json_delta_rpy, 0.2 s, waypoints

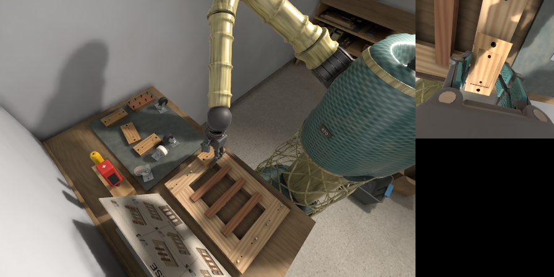R 602 -131 925, 1 -1 -100, 41 -91 1, 57. Base. Camera 821 259 1652, -25 -52 -81, -94 33 8

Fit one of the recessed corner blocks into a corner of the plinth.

{"arm": {"position": {"x": 0.2, "y": -0.5, "z": -9.2}, "rotation": {"roll": 0.7, "pitch": 0.2, "yaw": 0.0}, "grip": 0.42}}
